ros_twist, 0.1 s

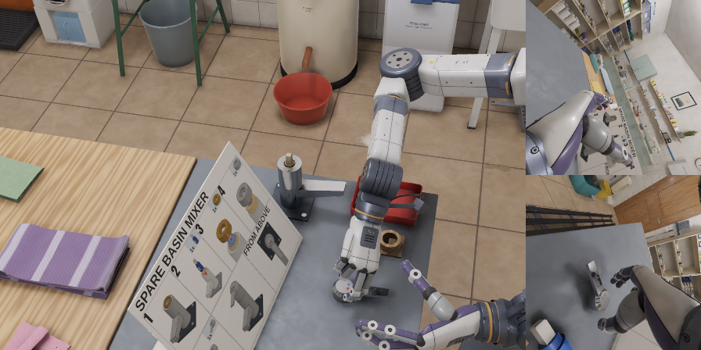R 535 2 50, 44 -2 -90, 6 100 1, 71, tips 15 4 124, 24 90 125, 6 89 126, -10 41 65, -21 38 59. L 520 233 337, 72 -67 15, -69 -70 18, 96, tips 15 12 123, 21 -106 124, 4 -106 125, -13 -107 122, -28 -104 102. Camera 685 781 1218, 0 -68 -73, -99 8 -7

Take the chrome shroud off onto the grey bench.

right_twist: {linear: {x: 0.038, y: -0.121, z: 0.177}, angular: {x: -0.04, y: 0.04, z: 0.00}}
right_gripper: {position: 0.071}
right_thumb: {thumb_x: 0.000, thumb_y: 0.000, thumb_z: 0.000}
right_index: {index_x: 0.000, index_y: 0.000, index_z: 0.000}
right_middle: {middle_x: 0.000, middle_y: 0.000, middle_z: 0.000}
right_ring: {ring_x: 0.000, ring_y: 0.000, ring_z: 0.000}
right_little: {little_x: -0.001, little_y: 0.009, little_z: 0.007}
left_twist: {linear: {x: 0.000, y: 0.000, z: 0.000}, angular: {x: 0.00, y: 0.00, z: 0.00}}
left_gripper: {position: 0.096}
left_thumb: {thumb_x: 0.000, thumb_y: 0.000, thumb_z: 0.000}
left_index: {index_x: 0.000, index_y: 0.000, index_z: 0.000}
left_middle: {middle_x: 0.000, middle_y: 0.000, middle_z: 0.000}
left_ring: {ring_x: 0.000, ring_y: 0.000, ring_z: 0.000}
left_little: {little_x: 0.000, little_y: 0.000, little_z: 0.000}
